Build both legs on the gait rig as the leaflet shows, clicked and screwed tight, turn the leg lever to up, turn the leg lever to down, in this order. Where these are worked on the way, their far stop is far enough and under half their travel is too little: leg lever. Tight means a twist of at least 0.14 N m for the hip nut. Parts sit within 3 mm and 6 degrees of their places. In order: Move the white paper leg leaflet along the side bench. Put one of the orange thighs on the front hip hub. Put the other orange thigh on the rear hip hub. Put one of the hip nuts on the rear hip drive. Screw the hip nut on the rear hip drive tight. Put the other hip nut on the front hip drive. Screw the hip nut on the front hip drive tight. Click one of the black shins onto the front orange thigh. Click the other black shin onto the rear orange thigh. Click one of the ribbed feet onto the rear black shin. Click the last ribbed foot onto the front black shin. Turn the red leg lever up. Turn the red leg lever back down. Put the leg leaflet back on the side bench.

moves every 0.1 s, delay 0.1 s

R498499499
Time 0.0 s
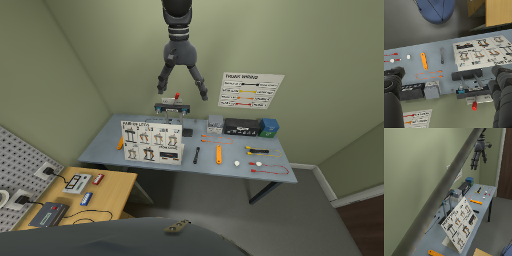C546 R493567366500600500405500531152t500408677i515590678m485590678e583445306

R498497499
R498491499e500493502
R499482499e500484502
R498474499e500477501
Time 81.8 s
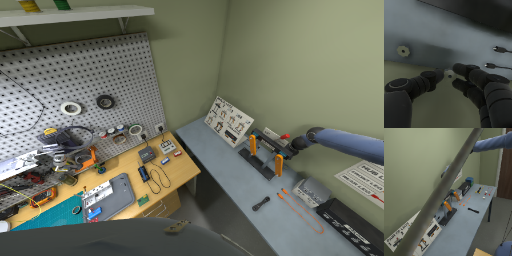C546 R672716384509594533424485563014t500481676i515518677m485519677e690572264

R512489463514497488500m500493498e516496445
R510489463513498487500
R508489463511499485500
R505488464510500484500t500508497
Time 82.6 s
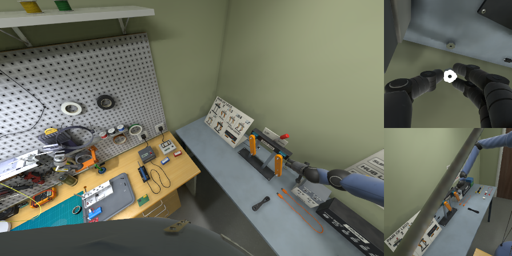C546 R680707358539572558418498557015t500481676i515518678m485519678e697571233

R493485470505504484500e498517486
R492487473503504486500t500507498e498516493
R493489479502503489500t500507497e497516499
R495494489
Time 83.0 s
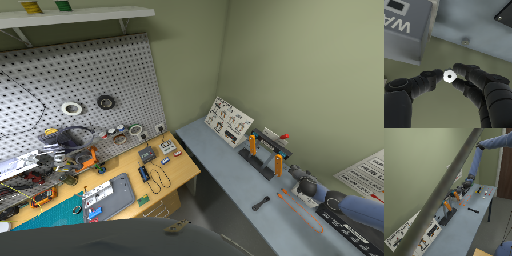C546 R679700345555559559422512561015t500481676i515518677m485519678e697576227

hold
hold
Rt500508498i500493498
R499499500501500499500t500509497m500493497
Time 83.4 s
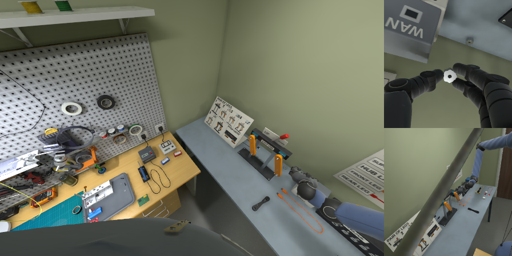C546 R678699342559555559423515562015t500481676i515518677m485519678e697578227

Re499506495
Rt500508497m500494498e499508490
Re499509487
Re498510486
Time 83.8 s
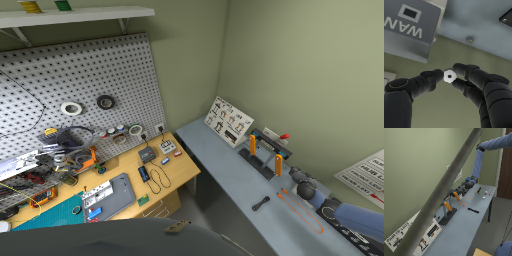C546 R678699342559555559423515562015t500481676i515518678m485519677e696580225

Rt500507498i500494498m500495499e498510486
R498498499e498509487
Rt500506498e498509488
Ri500495498m500495498e497510488
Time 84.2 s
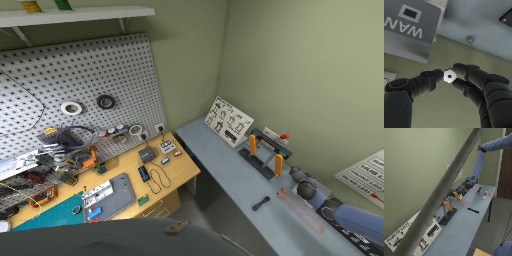C546 R678699342559555559423515562015t500481676i515518678m485519678e695585220

Rt500505498m500496498e497510488
Ri500496498e497510488
Rt500504498m500497499e497510489
R499498499t500506498m500496499e497509489
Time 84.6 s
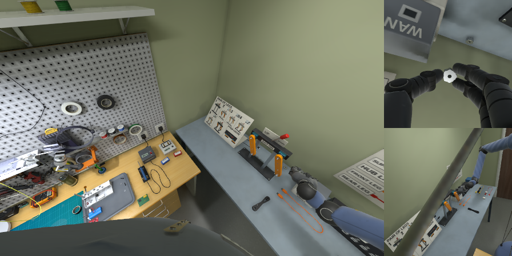C546 R678699342559555559423515562015t500480676i515518677m485519677e695589216

Rt500507497i500494498m500495498e497508489
Rt500509497i500493498m500493498e497508489
Re497509490
Rt500510496i500492497e497509490
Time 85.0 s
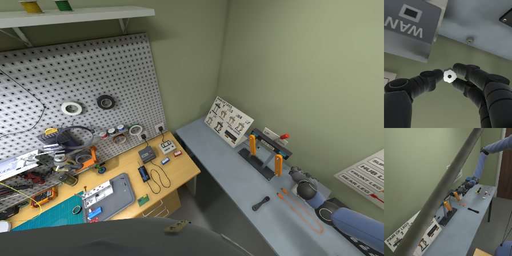C546 R678699342559555559423515562015t500481676i515518677m485519677e693594211

Re496509490
Rt500509497e496509489
Re496509490
Re496510490
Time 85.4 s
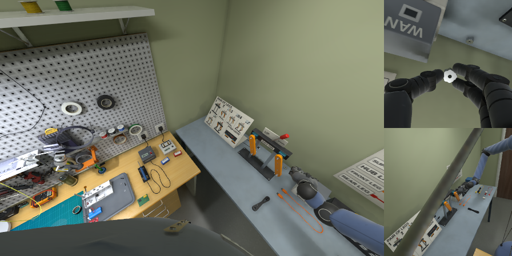C546 R678699342559555559423515562015t500481676i515517677m485519678e691598208

R499498500e495510489
Re495510489
Re495510490
Rt500508497i500493498m500494498e494512490
